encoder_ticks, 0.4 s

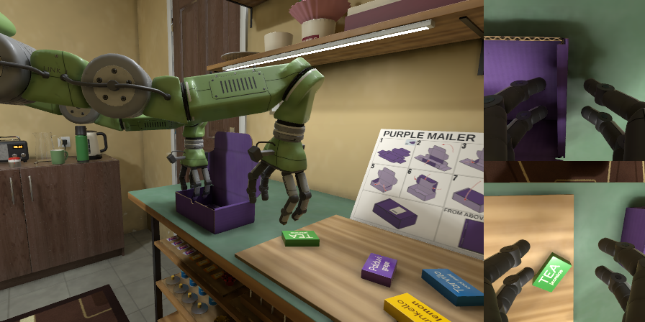R joints 29 28 42 30 60 -133 -67, 571 -417 951, 0 21 -98, 1 98 21, 76, tips 19 -46 147, 18 46 146, -18 45 147, -18 -46 147. L joints -25 33 27 32 37 -113 -29, 595 -41 889, 0 0 -100, 1 100 0, 41, tips 19 29 146, 18 -29 146, -18 -28 146, -18 29 147. Torso joints 761. Base. Camera 159 -803 1136, 63 76 -16, 77 -64 1
2378,2369,2525,2387,2730,533,1285,76,19,-46,147,18,46,146,-18,45,147,-18,-46,147,1764,2428,2357,2416,2471,757,1723,41,19,29,146,18,-29,146,-18,-28,146,-18,29,147,761,0,0,2048

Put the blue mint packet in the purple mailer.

2378,2366,2529,2388,2731,531,1287,77,19,-47,147,18,46,146,-18,46,147,-18,-46,147,1780,2249,2578,2516,2549,595,1802,41,19,29,146,18,-29,146,-18,-28,146,-18,28,146,761,0,0,2048
